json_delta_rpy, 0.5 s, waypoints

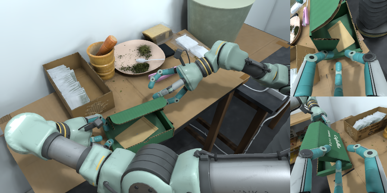R 533 206 120, 34 84 -42, 59 -54 -60, 50, tips 0 -32 147, 29 17 146, -29 17 146. L 546 404 64, 1 -69 -72, -100 2 -4, 33, tips 0 26 145, 18 -12 144, -22 -13 146. Base. Camera 179 539 619, 54 -43 -72, -64 -77 -2

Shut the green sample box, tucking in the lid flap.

{"right": {"position": {"x": -5.5, "y": 4.4, "z": -5.5}, "rotation": {"roll": -1.2, "pitch": -6.1, "yaw": 0.1}, "thumb": {"thumb_x": 0.0, "thumb_y": -3.2, "thumb_z": 0.1}, "index": {"index_x": 0.1, "index_y": 0.1, "index_z": 0.0}, "middle": {"middle_x": 1.6, "middle_y": -1.1, "middle_z": 0.8}}, "left": {"position": {"x": -1.0, "y": -0.2, "z": -13.6}, "rotation": {"roll": 1.4, "pitch": 2.1, "yaw": -0.8}, "grip": 0.28, "thumb": {"thumb_x": 0.0, "thumb_y": 2.0, "thumb_z": 1.0}, "index": {"index_x": 7.4, "index_y": -2.7, "index_z": 1.9}, "middle": {"middle_x": -0.3, "middle_y": -0.3, "middle_z": 0.1}}, "base": {"forward": 0.0, "left": 0.3, "turn_left": 0.0}}
